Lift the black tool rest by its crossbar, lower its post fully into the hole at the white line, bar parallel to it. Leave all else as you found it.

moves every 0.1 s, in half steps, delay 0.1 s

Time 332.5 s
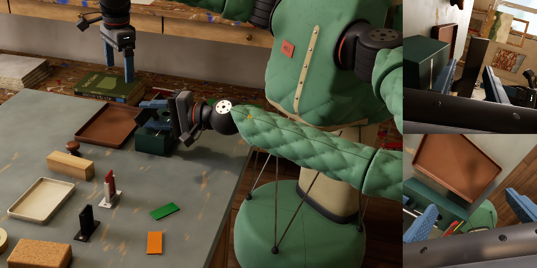C531 R450634544500600500446500584110e432594668 L468645510407518531483402505044e628635429

L552484485
L567472481
L569456482
L561436483
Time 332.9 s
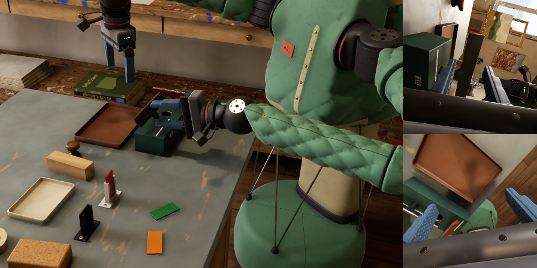C531 R450634544500600500446500584110e432593668 L477643507407518531483402505044e638632429

Re499506488 L544434488e548442505
L533444491
L520464496
hold
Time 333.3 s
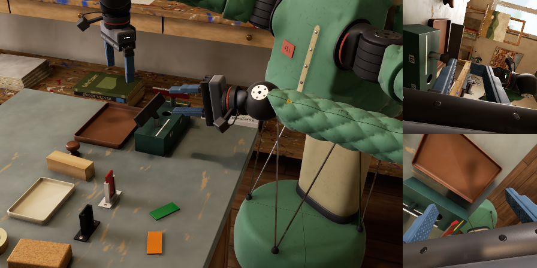C531 R450634544500600500446500584110e432594668 L487631504407518531483402505044e651621430

L501494503
hold
hold
hold
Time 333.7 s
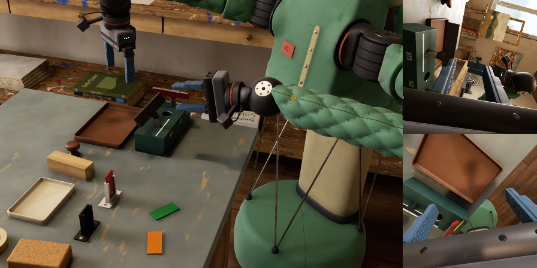C531 R450634544500600500446500584110e432594668 L488629503407518531483402505044e652620430

L501498503
hold
hold
hold
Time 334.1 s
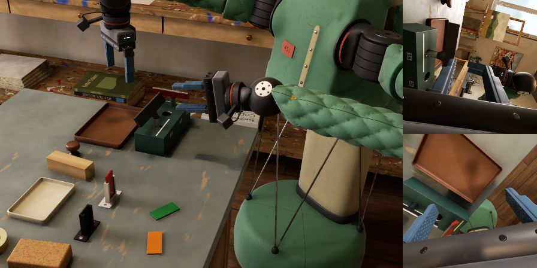C531 R450634544500600500446500584110e432594668 L488629503407518531483402505044e652620430

hold
hold
hold
hold
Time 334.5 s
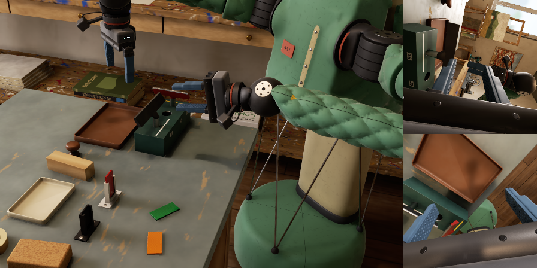C531 R450634544500600500446500584110e432594668 L488629503407518531483402505044e652620430

done
